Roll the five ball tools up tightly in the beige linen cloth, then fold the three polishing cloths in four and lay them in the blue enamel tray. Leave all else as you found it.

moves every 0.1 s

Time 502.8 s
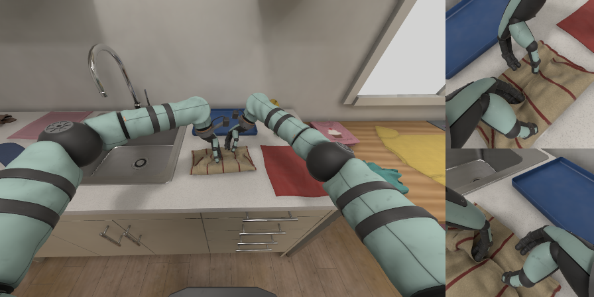C544 R505608365475577441462548579042t512512605i518567605m503567605e556563305 L492605349522581445495445417042t513488605i518433605m503434605e423550306 E500535

Rm500505501 L502502499
L501502498
L501502498
L501500498
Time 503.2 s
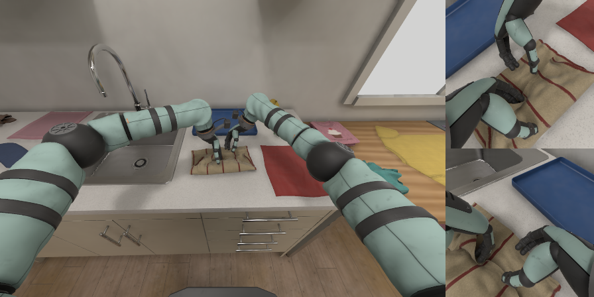C544 R505608365475577441462548579042t512512605i518567605m503567605e556563305 L493607349522581445495445417042t513488605i518433605m503434605e423551306 E500535

L501499497
L501498496
L500498496
L500499496e501497500
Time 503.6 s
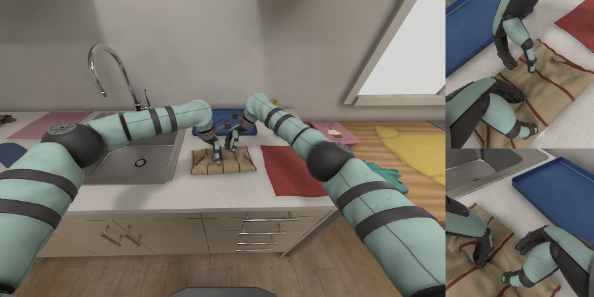C544 R505608365475577441462548579042t512512605i518567605m503567605e556563305 L493607348522581445495445417042t513488605i518433605m503434605e423551306 E500535

L500499495
L500499495
L500499496
L501499496
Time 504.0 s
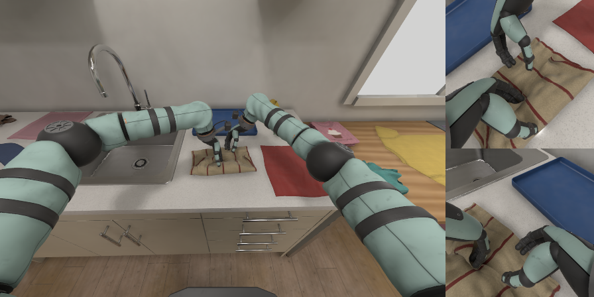C544 R505608365475577441462548579042t512512605i518567605m504567605e556563305 L493607346522581445495445417042t513488605i518433605m503434605e422550306 E500535

L501499496
hold
Lm501499500
hold
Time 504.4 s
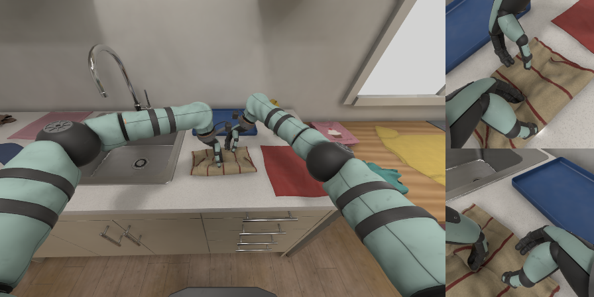C544 R505608365475577441462548579042t512512605i518567605m504567605e556563305 L494607345522581445495445417042t513488605i518433605m503433605e422549306 E500535

hold
hold
L500498498
L500497497m499501500
L499497496
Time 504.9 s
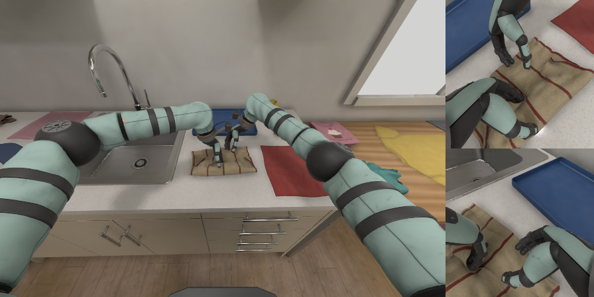C544 R505608365475577441462548579042t512512605i518567605m504567605e556563305 L494607345522581445495445417043t513488605i518433605m503433605e422549306 E500535

Rm499505502 L499497496
L500497497
L500497497
L500497496
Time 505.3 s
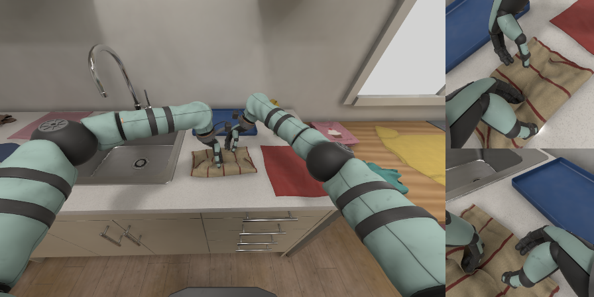C544 R505608365475577442462548579042t512512605i518567605m503567606e556563305 L493606344522581445495445417043t513488605i518433605m503433605e421549306 E500535

Rm500504501 L500497496
L500497497
Rm500504500 L500497497
hold
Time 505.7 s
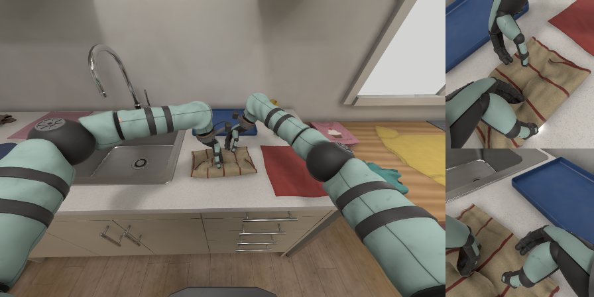C544 R505608365475577442462548579042t512512605i518567605m504566606e556563305 L493605343522581445495445417043t513488605i518433605m503433605e420548306 E500535

hold
hold
L498499499
Rm499505501 L495499500
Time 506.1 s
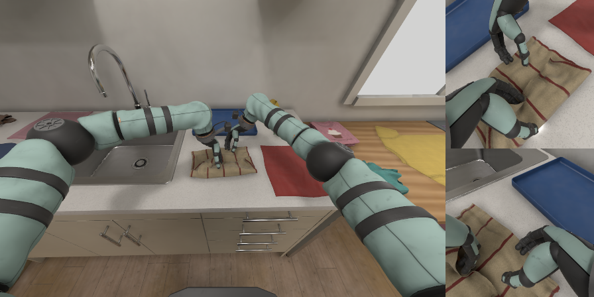C544 R505608365475577441462548579042t512512605i518567605m504567605e556563305 L493605343522581445495445417042t513488605i518433605m503434605e420548306 E500535

L494499501
L494499501
L494499501
L495499501
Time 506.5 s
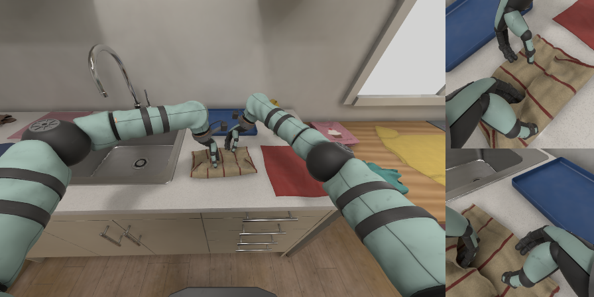C544 R505608365475577442462548579042t512512605i518567605m503567605e556563305 L490605344522581445495445417042t513488605i518433605m503434605e418548305 E500535

L494499500
L493499499
L493499498500500499500
L494499498
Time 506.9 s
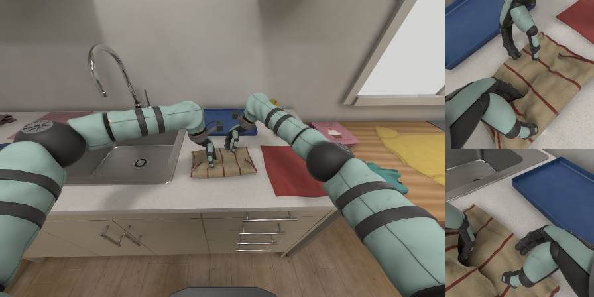C544 R505608365475577441462548579042t512512605i518567605m503567605e556563305 L488605343522580445494445417042t513488605i518433605m503434605e415548304 E500535

L494499499
L493499499500499500500
Rm500504501 L493499498500499499500
L494499498
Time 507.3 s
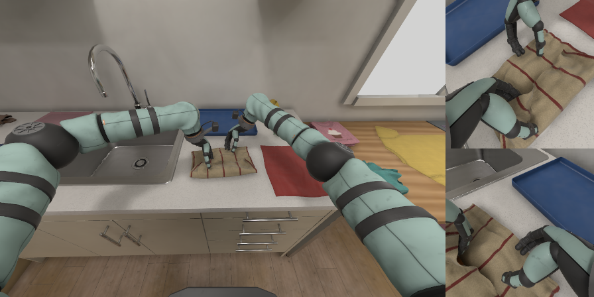C544 R505608365475577441462548579042t512512605i518567605m503567605e556563305 L484606343524580445494445417042t513488605i518433605m503434605e413548304 E500535

L493499499
L493499499
L494499498
L494499498500499499500
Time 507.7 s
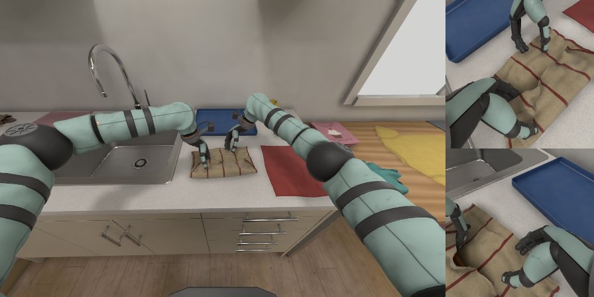C544 R505608365475577441462548579042t512512605i518567605m504567605e556563305 L481606343524580445494445417042t513488605i518433605m503434605e410549303 E500535

L493498499
L493498499
hold
L499499499
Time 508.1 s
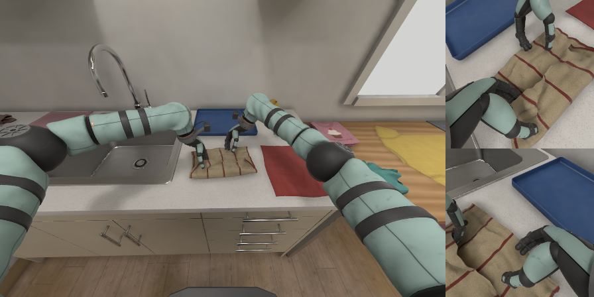C544 R505608365475577441462548579042t512512605i518567605m504567605e556563305 L479606343525580445495445417042t513488605i518433605m503434605e408549302 E500535

hold
hold
L502498501504500501500
L503498504508500501500
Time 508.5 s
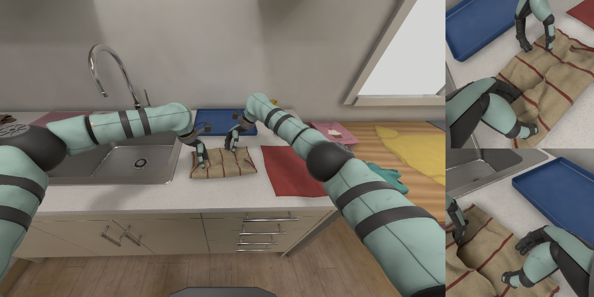C544 R505608365475577441462548579042t512512605i518567605m504567605e556563305 L480606344524582449495448415042t513488605i518433605m503434605e408548302 E500535

L503498505509500501500
L504497504509500501500t500499500
L504498502510500501500i500501500
L502500501510500502500i499500500
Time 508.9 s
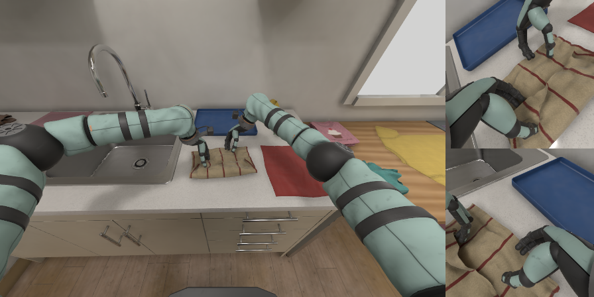C544 R505608365475577441462548579042t512512605i518567605m504567605e556563305 L481606346523589461496461408042t513488605i518433605m503434605e407548301 E500535

L502500500510500502500t500495499i500503500m500502499
L503500499510500501500t500498500i500502500m500502500
L502500499510500501500t500496500i500503500
L501500500510500502500t500501500i499500500m500499500
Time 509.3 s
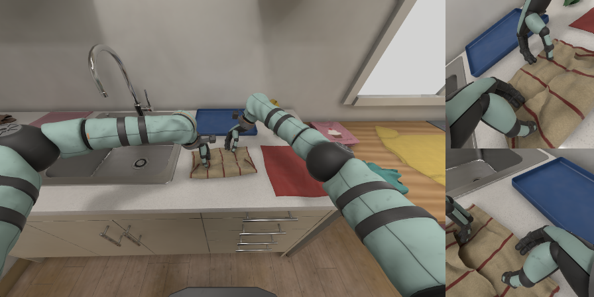C544 R505608365475577441462548579042t512512605i518567605m504567605e556563305 L482606347521595476496476403036t513484605i518436605m503435605e406547301 E500535

L499501501508500502500t500501500i500501500m500501500
L497501501506500501500t500501500
L495500502505500500500
Rm499505500 L495501502504500501500
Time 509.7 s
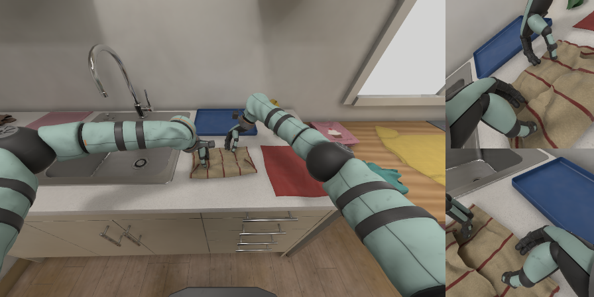C544 R505608365475577441462548579042t512512605i518567605m504567605e556563305 L480607348520597485497485401037t513486605i518436605m503436605e404548300 E500535

L495501502504500501500t500499500
L495501502504500501500
Rm499504501 L495501502505500501500t500495500i500503500m500502500
L495500502505500500500t500498500i500502500
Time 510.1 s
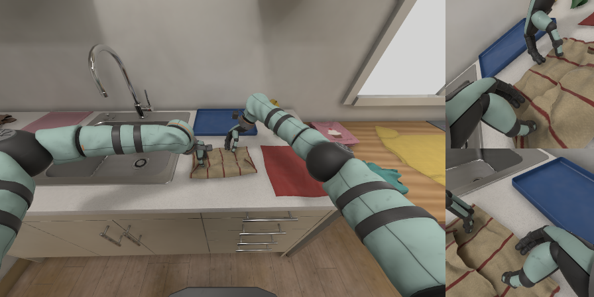C544 R505608365475577441462548579042t512512605i518567605m503567605e556563305 L478608350518598490497491400035t513484605i518437605m503437605e402549299 E500535

L495500502504500500500t500496500i500502500
L494501502504500501500t500499500
L493502501505500501500t500501500
Rm500504501 L493501501505500501500t500501500
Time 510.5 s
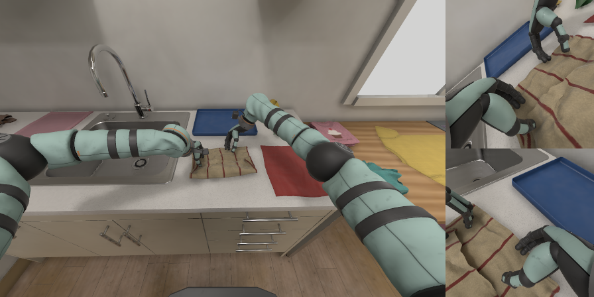C544 R505608365475577441462548579042t512512605i518567605m503567605e556563305 L475609351518598498497499400031t513482605i518439605m503438605e400550298 E500535

L494500501503500501500
L495501500502500500500m500501500
L495501499503500500500
Rm500504502 L495500499t500499500
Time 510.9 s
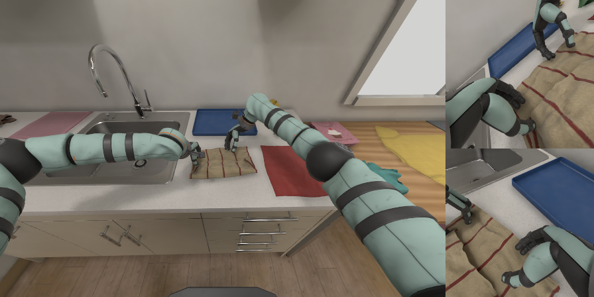C544 R505608365475577441462548579042t512512605i518567605m503567605e556563305 L472610352517598502497503400031t513482605i518439605m503439605e397552296 E500535

L495500500502500501500
L496500500502500501500
L498499499
hold
L500499499
Rm499504500
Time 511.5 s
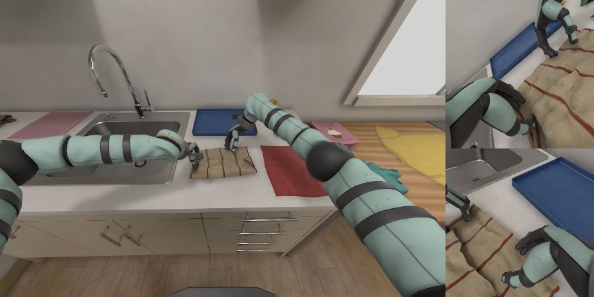C544 R505608365475577442462548579042t512512605i518567605m504567606e556563305 L471611352517599504497505400030t513482605i518439605m503439605e396552296 E500535

L500498499t500502500i500499500m500499500
L503494498494500499500
L506490498488500498500t500503500i500498500m500497500
L508488498486500498500i500498500
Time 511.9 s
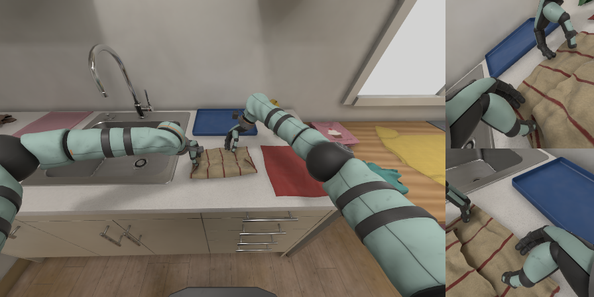C544 R505608365475577441462548579042t512512605i518567605m503567605e556563305 L472608351518598492497493400034t513484605i518437605m503437605e397550296 E500535

L509489497486500498500t500502500i500498500m500498500
L511493497488500498500t500502500i500498500m500498500
L513496497490500498500t500502500i500498500
L514498497491500499500t500502500i500498500m500498500
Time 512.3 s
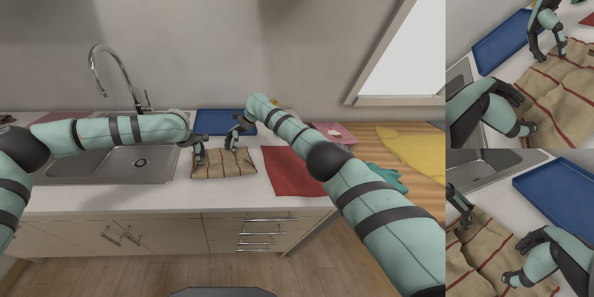C544 R505608365475577441462548579042t512512605i518567605m503567605e556563305 L477606349521594475496475403038t513486605i518435605m503435605e402547299 E500535

L515498498492500499500t500502500i500498500m500498500
L515498498492500499500t500502500i500498500
Rm500505501 L515499498491500498500t500502500i500498500m500498500
L514499498491500498500t500503500i500498500m500498500
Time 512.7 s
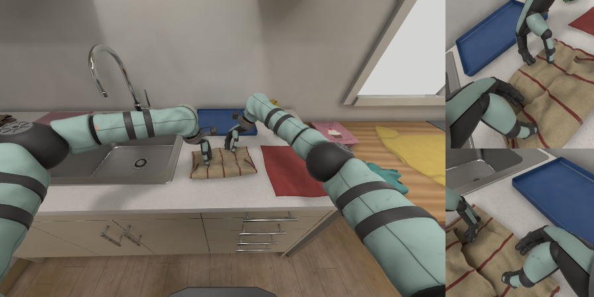C544 R505608365475577441462548579042t512512605i518567605m503567605e556563305 L483606348522590464496464407042t512488605i518433605m503433605e409547302 E500535

L514498497492500499500i500498500
L512499497494500500500i500498500m500498500
L511500498495500500500t500502500i500498500
L510501498496501500500
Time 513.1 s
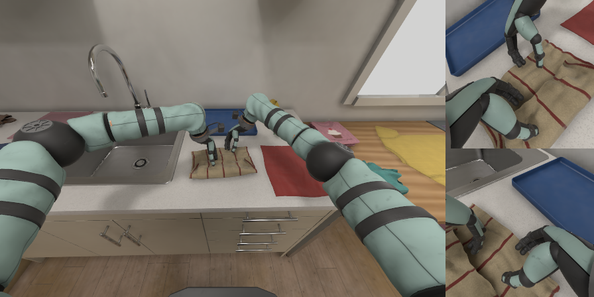C544 R505608365475577441462548579042t512512605i518567605m504567605e556563305 L488606347523586454495454411047t512490605i518431605m503431605e415548304 E500535

Rm499504501 L509501498496501500500m500499500
L509501498496501501500i500499500
L509500498496501501500
L506500497
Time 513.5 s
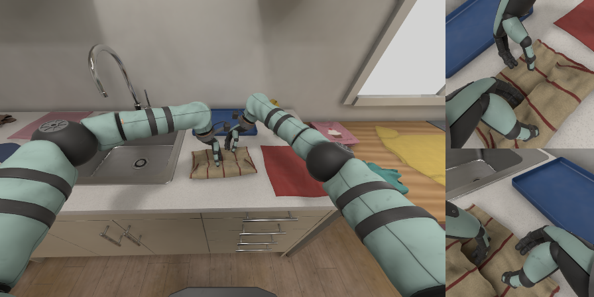C544 R505608365475577441462548579042t512512605i518567605m504567605e556563305 L493607346521583448494448415049t512491605i518430605m503430605e421549306 E500535

L502499496
L500499496
L500499496
L501499495
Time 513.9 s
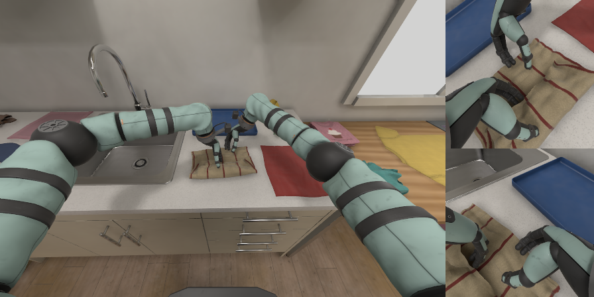C544 R505608365475577441462548579042t512512605i518567605m503567605e556563305 L493607345521583448494448415049t512491605i518430605m503430605e421549306 E500535

L501499495
L500498496
L500498496
L501499496
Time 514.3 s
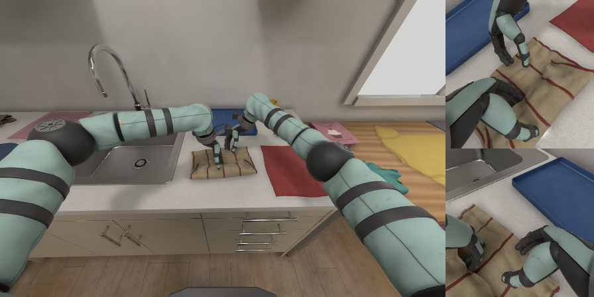C544 R505608365475577441462548579042t512512605i518567605m503567605e556563305 L493607343521583448494448415049t512491605i518430605m503430605e420548306 E500535

L501499496
L500499495
L500499495
L501498495
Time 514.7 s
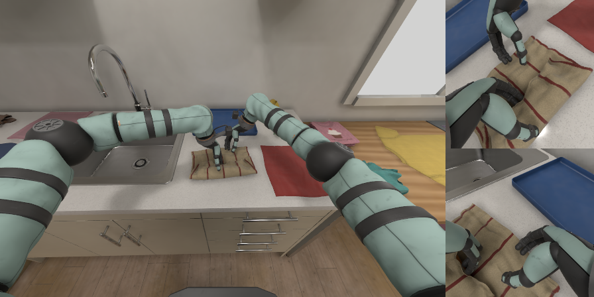C544 R505608365475577441462548579042t512512605i518567605m503567605e556563305 L493607342521583448494448415049t512491605i518430605m503430605e419548305 E500535

L501498496
L501499496
L501499496
hold
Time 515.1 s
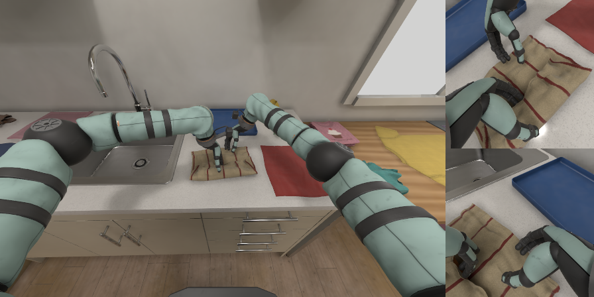C544 R505608365475577441462548579042t512512605i518567605m503567605e556563305 L494607340521583448494448415049t512491605i518429605m503430605e419548305 E500535

L500499498
hold
hold
L501498498
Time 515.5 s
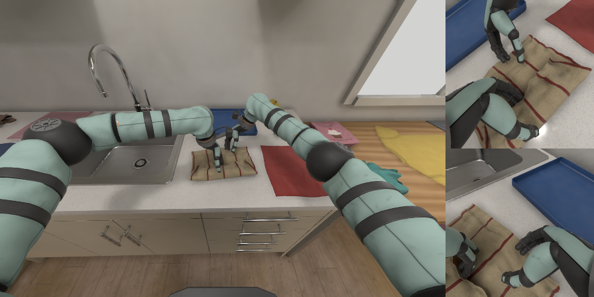C544 R505608365475577441462548579042t512512605i518567605m503567605e556563305 L494607340521583448494448415049t512491605i518429605m503430605e419548305 E500535

L501498496
L500499496
L500499496
L501499496
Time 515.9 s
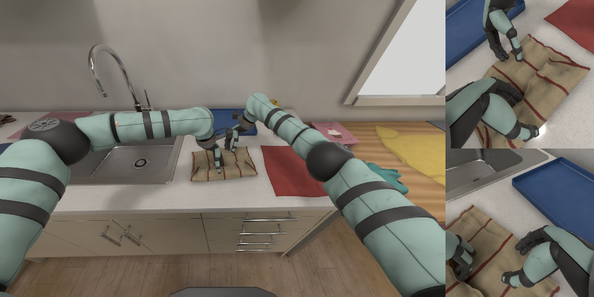C544 R505608365475577441462548579042t512512605i518567605m503567605e556563305 L494607339521583448494448415049t512491605i518429605m503430605e418548305 E500535

L501499496
L501499496
L500499496
L500499496
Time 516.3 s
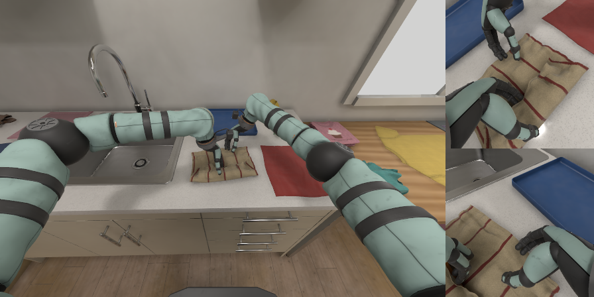C544 R505608365475577441462548579042t512512605i518567605m503567605e556563305 L494607338521583448494448415049t512491605i518429605m503430605e418547305 E500535

L501499496i499500500
L501499497
L500499498m501499500
hold
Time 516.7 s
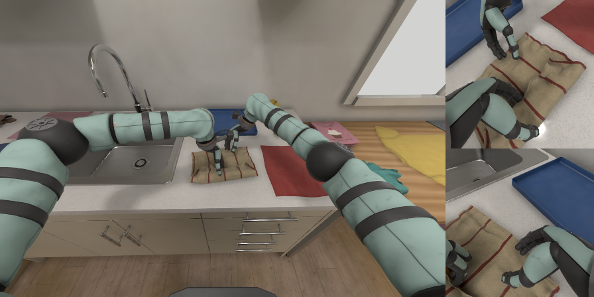C544 R505608365475577441462548579042t512512605i518567605m503567605e556563305 L494607337521583448494448415049t512491605i517429605m503429605e418547305 E500535

Li500501501
Lt500501500i500500501
L501499498501499501500t500502500i501499500m500499500
L501499495503499502500
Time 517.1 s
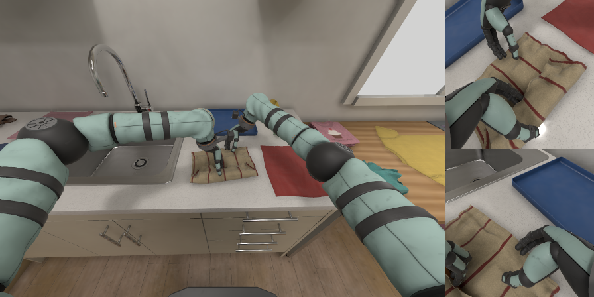C544 R505608365475577441462548579042t512512605i518567605m503567605e556563305 L494607336521584449496449414051t512492605i518429606m504429605e418547305 E500535

L502499493504499502500t500503500i501497500m500498500
L502499493504498503500t500501500i500498500m500499500e503492500
L501499493504498503500t501503500i500496500m500497500
L502499493504499503500t501501500i500498500m500499500
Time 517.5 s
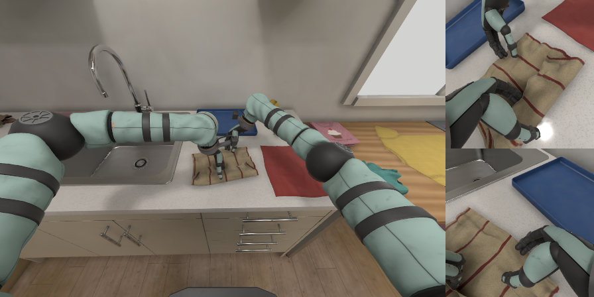C544 R505608365475577441462548579042t512512605i518567605m503567605e556563305 L495607334519587455499454411055t512494605i518425606m504427605e418544305 E500535

L502499494504499503500t500504500i500496500m500496500
L502499494504499503500t500502500i500498500m499498500
L502500494505498503500t500503500i500497500m499496500
L502502494507498503500t500502500
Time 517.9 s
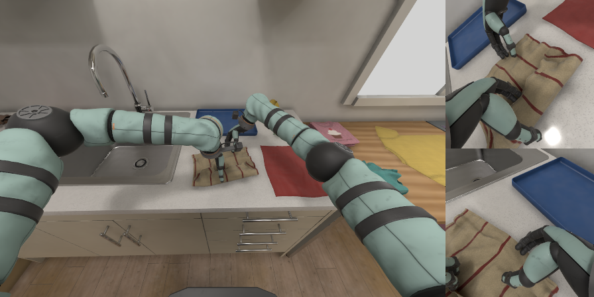C544 R505608365475577441462548579042t512512605i518567605m503567605e556563305 L495607333516591462503461408062t513497605i518421605m503423605e419541305 E500535

L502502495509498504500t500502500i500499500m500497500
L502502496510497504500t500502500
L503503496510497504500
L503502496510498504500i499501500m500501500
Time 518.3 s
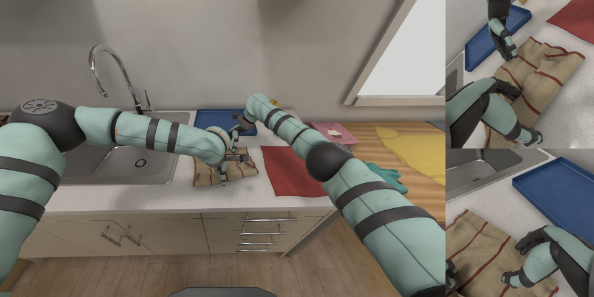C544 R505608365475577441462548579042t512512605i518567605m503567605e556563305 L496609332511597479509478403067t513499605i518419605m503420605e423538305 E500535

L502502496509498504500
L501502497508498503500i500502500
L501502497507499503500
L501502497507499502500i500503500m501502500
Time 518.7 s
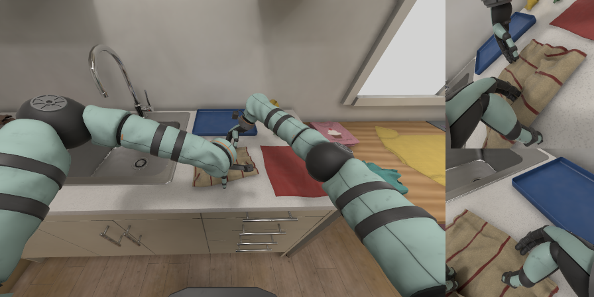C544 R505608365475577441462548579042t512512605i518567605m504567605e556563305 L497610331507599492512491401067t513500605i518419605m503420605e427537306 E500535

Rm499505501 L501502498507498502500
L501502497507498502500i500503501
L501501498505499502500i500503501
hold
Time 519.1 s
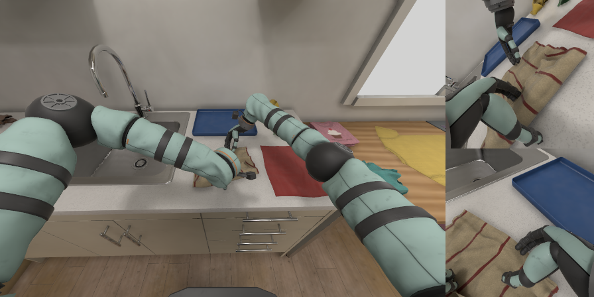C544 R505608365475577441462548579042t512512605i518567605m503567605e556563305 L497611331505600501515500401066t513500605i518420605m504421605e430536306 E500535

L500500499i500504501
hold
Lm499501501
Lt500499500i500504500m499502500
L501500500500498500500t500498500i500502500m500501500
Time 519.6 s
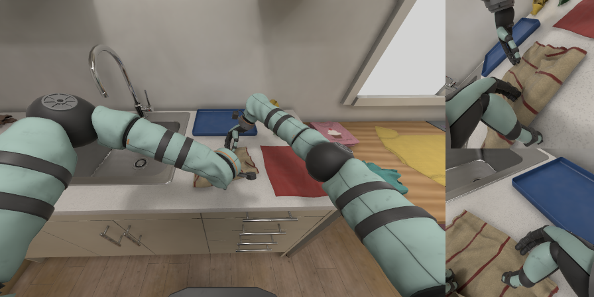C544 R505608365475577441462548579042t512512605i518567605m503567605e556563305 L497611331505600501515501401066t513500605i518421605m503422606e430536306 E500535

L501500501500495500500m500502500
L501500502500494500500m500501500
L502499502500495501500t500498500i500502500
L502499502500495501500t500499500
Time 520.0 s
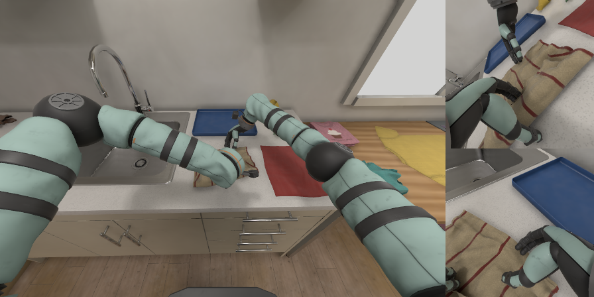C544 R505608365475577441462548579042t512512605i518567605m503567605e556563305 L498611332504600502522501402063t513498605i518422605m503423605e433536306 E500535

L501499502500494501500t500498500i500502500m500501500
L501499501500494501500i500503500m500503500
L501499501501495500500i500502500m500501500
Rm499504500 Lt500498500i500502500m500501500
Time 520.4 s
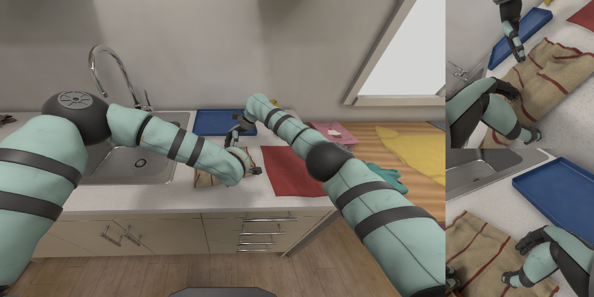C544 R505608365475577441462548579042t512512605i518567605m503567605e555563305 L498611333503600503530502405059t513496605i518425605m503424605e437535306 E500535

L500498500t500499500
Lt500498500i500502500m500501500
Li500503500m500503500
L500499500t500498500i500502500m500501500
Lt500498500i500502500m500501500
Rm499504501 Lt500499500
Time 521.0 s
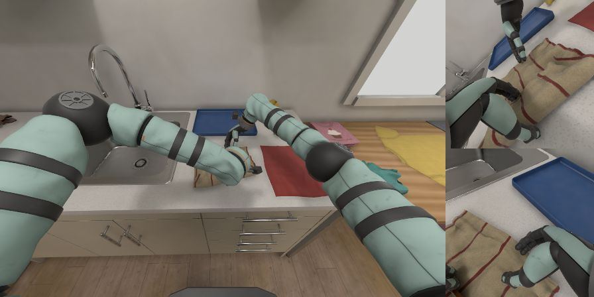C544 R505608365475577441462548579042t512512605i518567605m503567605e555563305 L498611333503600503531502405054t513493605i518428605m503426605e437535306 E500535

Lt500498500i500502500m500502500
Li500502500
Lt500498500i500502500
Lt500498500i500502500m500501500
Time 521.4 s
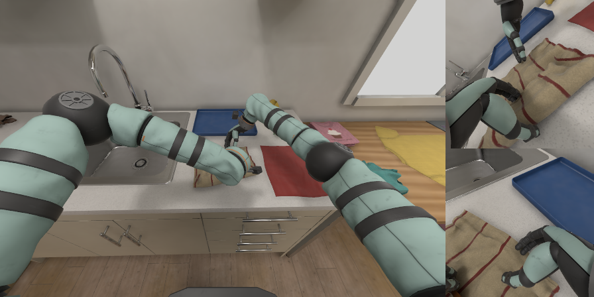C544 R505608365475577441462548579042t512512605i518567605m503567605e555563305 L498611333503600503531502405051t513492605i518429605m503428605e437535306 E500535

Rm499504502 Li500502500m500502500
Lt500498500i500503500
L499499500
hold
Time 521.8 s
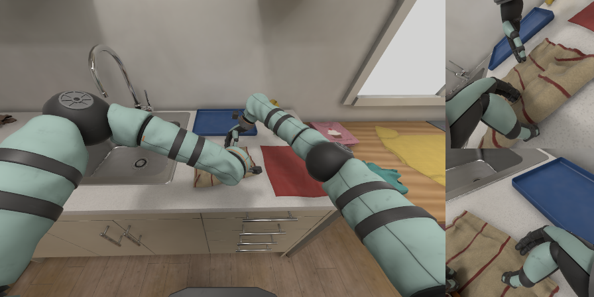C544 R505608365475577441462548579042t512512605i518567605m503567606e555563305 L498611334503600503531502405049t513491605i518430605m503429605e437535306 E500535

hold
Lm500501500
Rm500504500
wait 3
L500498500498500500500
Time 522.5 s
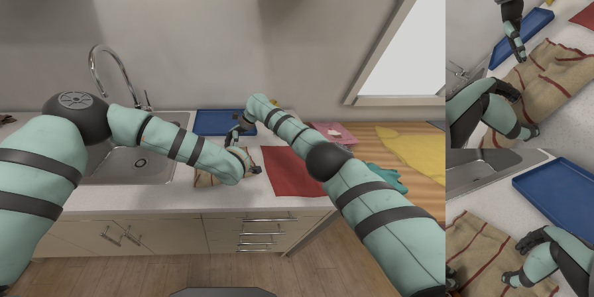C544 R505608365475577441462548579042t512512605i518567605m504567605e555563305 L498611334503600503531502405049t513491605i518431605m503429605e437535306 E500535

Rm499504501 L500497500496500499500
L500497500495500498500
L499498500496500498500
L499498500496500499500t500498500
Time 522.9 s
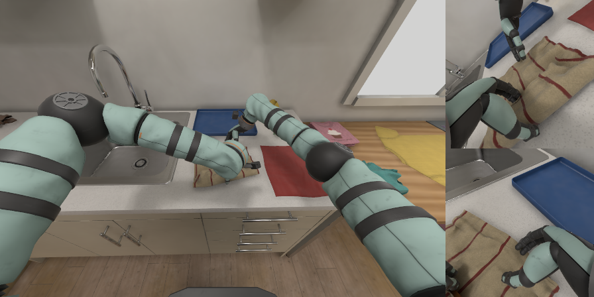C544 R505608365475577441462548579042t512512605i518567605m504567605e556563305 L498611334505600496531495405048t513491605i518431605m503429605e435536306 E500535

L500497500496500499500i500502500
L500497500496500499500
L499498500496500499500t500498500m500501500
L499498501496500499500i500502500
